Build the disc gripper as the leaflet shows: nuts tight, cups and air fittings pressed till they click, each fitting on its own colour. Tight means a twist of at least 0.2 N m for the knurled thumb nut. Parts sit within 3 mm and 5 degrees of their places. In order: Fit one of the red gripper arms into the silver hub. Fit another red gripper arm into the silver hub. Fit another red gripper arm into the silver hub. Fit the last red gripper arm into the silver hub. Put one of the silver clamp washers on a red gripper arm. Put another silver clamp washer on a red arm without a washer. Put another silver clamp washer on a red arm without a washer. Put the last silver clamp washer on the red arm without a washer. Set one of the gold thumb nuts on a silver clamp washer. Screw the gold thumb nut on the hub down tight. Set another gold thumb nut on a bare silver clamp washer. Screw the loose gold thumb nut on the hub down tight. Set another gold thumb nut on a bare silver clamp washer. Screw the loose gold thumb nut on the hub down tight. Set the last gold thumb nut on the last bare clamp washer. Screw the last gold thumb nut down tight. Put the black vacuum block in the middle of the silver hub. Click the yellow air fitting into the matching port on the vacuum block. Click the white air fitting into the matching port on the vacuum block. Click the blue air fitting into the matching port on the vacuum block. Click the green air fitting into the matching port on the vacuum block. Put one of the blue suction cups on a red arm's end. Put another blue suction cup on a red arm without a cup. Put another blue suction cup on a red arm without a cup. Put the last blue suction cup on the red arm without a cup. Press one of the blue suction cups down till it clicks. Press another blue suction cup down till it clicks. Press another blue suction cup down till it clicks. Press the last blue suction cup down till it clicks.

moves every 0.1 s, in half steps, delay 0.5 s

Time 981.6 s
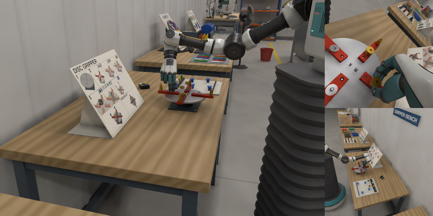C521 R514602588500600501485501401019t514529624i524563626m507562626r490540564l479540558e585551581

R503496495501606503500t505513496r500501497l500501498
R503496495502608501500l500501498
R503496495500612500500
R502496497500616500500r499501499l500501498
R501496496502620501500
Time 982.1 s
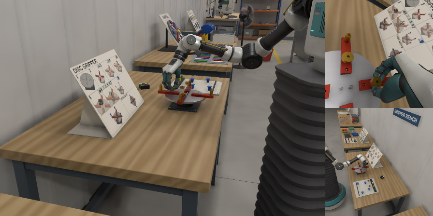C521 R514603588501600500417501444018t513529624i524563626m506562625r490540560l479540554e608564590

R501496496503620499500
R502496494503620499500r500501499
R501496496501620498500
R501496496501620498500
R501496496501620498500
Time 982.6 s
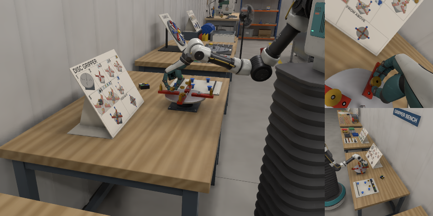C521 R514603588501600499406501534018t514530624i524563626m506562625r490542557l478542551e615575577

R501496496501620498500
R501496496501618498500
R501494496501612498500
R501494496501600498500
R499494497500584500500
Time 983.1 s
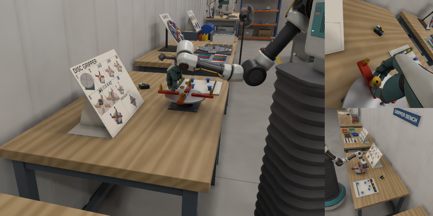C521 R514603588500600499478501598018t514529624i524563626m506562624r490542556l478542551e600575554

R501494498500568500500
R502494497500542500500
hold
hold
Rt504512497m500495498r500501500
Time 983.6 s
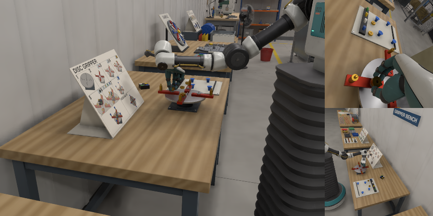C521 R514603588499600500565500576018t514529624i524563625m506562624r490542556l478542551e578556549

R501494498500496500500t502506499i499496499m500497499
R501494498500490500500t500499500i500501500m500501500r500499500
R501496498500472500500t500498500i500502500m500502500r500499500
R502496497500452500500t500496500i500504500m500504500
R502496497500426500500t500496500i500504500m500504500
R502496497500408500500t500498500
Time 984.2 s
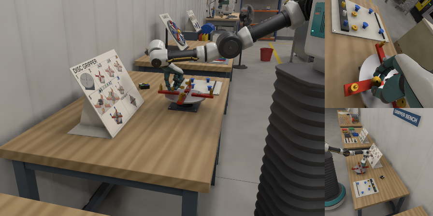C521 R514603588499600500582500558018t514529624i524563625m506562624r490543556l478542551e570545550

R504496498500394500500i500501500
R504498498500388500500i500501500m500501500r500499502l500499501
R503496499500382500500t501500500m500501500r500497503l501498505
R503496499502382501500m500501500r500499506l500499504
R503496499502382501500m500501500l501498504
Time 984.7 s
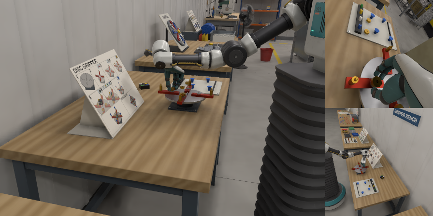C521 R514603588499600500560501580026t514525624i524567626m506566625r490542556l478542551e578556549

R501498498500380500500r500499503l500499504
R501496498500380500500r500500502l501499504
R501496498499380502500r500500502l500500502
R502496497499380502500r500500502l500500502
R501496498497382501500r500500502l500500501
